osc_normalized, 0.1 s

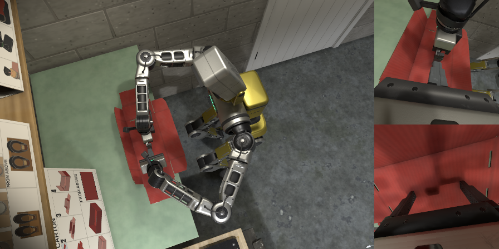R 446 -13 15, 6 0 -100, 1 -100 0, 110. L 445 91 101, 2 -77 -64, -100 -1 -1, 0. Base. Camera 380 502 1464, -10 -33 -94, -95 31 -1

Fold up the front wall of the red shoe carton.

[0.000, 0.000, 0.000, 0.000, 0.000, 0.000, -1.00, -0.138, -0.012, -0.035, -0.005, -0.002, -0.015, 1.00, 0.000, 0.000, 0.000]
